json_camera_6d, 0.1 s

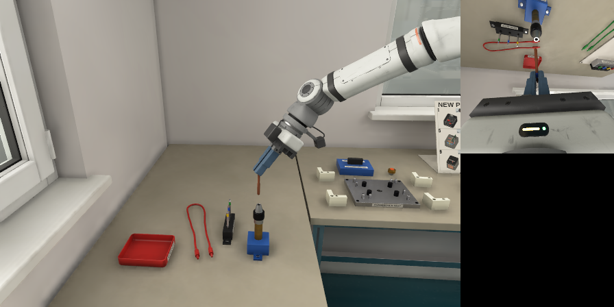R 74 40 835, -59 78 19, 22 38 -90, 4. Camera 603, -2 -92 -38
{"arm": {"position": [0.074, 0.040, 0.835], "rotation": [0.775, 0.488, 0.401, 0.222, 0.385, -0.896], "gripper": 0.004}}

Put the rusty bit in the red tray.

{"arm": {"position": [0.050, 0.036, 0.831], "rotation": [0.734, 0.407, 0.544, 0.331, 0.485, -0.809], "gripper": 0.000}}
